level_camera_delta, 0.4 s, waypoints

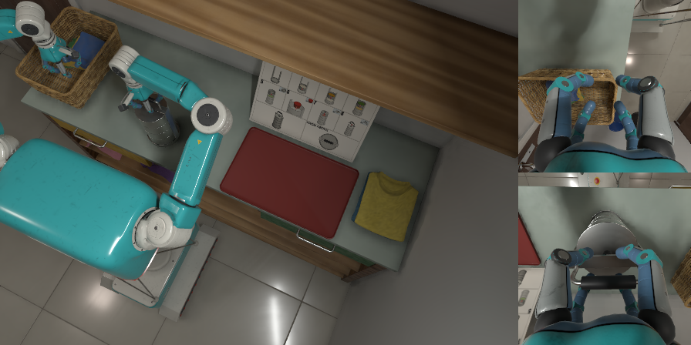R -364 1101 646, 1 100 1, -35 0 94, 47, tips 0 -30 123, 30 0 123, 0 30 124, -30 0 123. L -622 1049 745, -1 100 -1, 36 0 -93, 46, tips 0 30 123, 29 0 123, 0 -29 123, -30 0 123. Base. Camera 1330, 0 94 34, 100 0 0

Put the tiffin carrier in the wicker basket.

R506444501500500500501t500500500i500500500m500500500r499500500 L518491494500500499501t500501500i500500500m500500500r500500500
